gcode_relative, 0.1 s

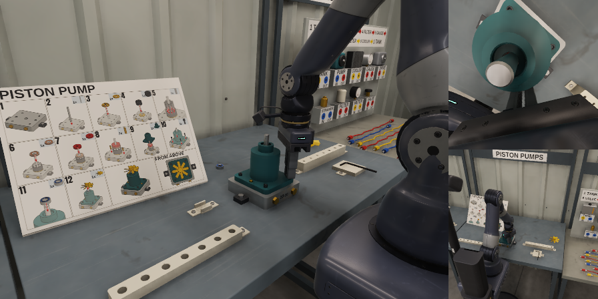R 361 -37 55, 0 0 -100, 80 -60 0, 8. Base. Camera -19 519 352, 70 -62 -34, -66 -75 1

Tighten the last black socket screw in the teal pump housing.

G91 G1 X-0.6 Y0.8 Z-0.1 A0.1 B-0.1 C-11.1 S0.0
